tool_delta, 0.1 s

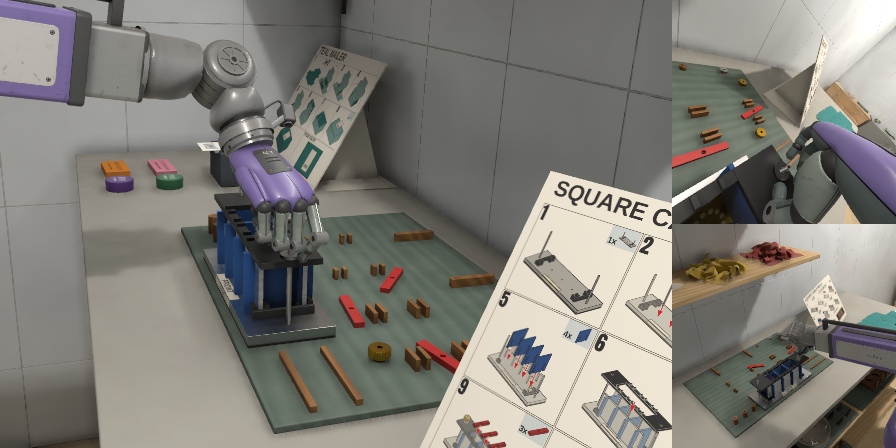R -43 317 817, 0 100 0, 67 0 -74, 17, tips 17 23 104, 17 73 105, 6 36 86, -9 32 77, -18 32 68. Base. Camera 1229, 1 32 95, 100 -4 0

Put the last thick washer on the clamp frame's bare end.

R501500488500500500501t500500501i500500500m500500501r500500501l500501502 B500500500
